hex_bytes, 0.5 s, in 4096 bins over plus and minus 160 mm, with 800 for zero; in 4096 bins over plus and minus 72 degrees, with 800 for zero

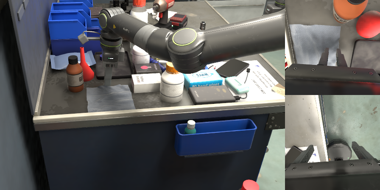R 548 504 1228, 0 100 0, 99 0 15, 110. L -102 554 932, -10 99 -3, -13 2 99, 21. Camera 1496, 1 55 84, 100 -3 0

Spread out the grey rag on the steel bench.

7F88067F98008008000007F18A19638097EF7DDCF0
